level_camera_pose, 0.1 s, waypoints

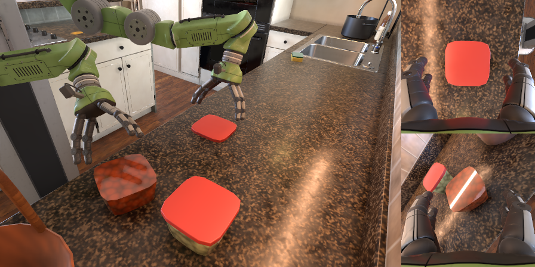R -197 351 430, 43 58 -69, -86 49 -13, 126, tips 18 -74 147, 18 74 147, -18 74 147, -18 -74 147. L 72 373 665, -22 93 -31, -82 0 57, 126, tips 18 82 142, 18 -82 142, -18 -82 142, -18 82 142. Camera 1354, 3 58 82, 100 -5 0
R451588358543558431414549487126t500500500i500500500m500500500r500500500 L518593416478593469418500557126t500500500i500500500m500500500r500500500

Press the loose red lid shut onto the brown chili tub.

R450591360546549426412535468126 L518593416479593469417500556126t500499500
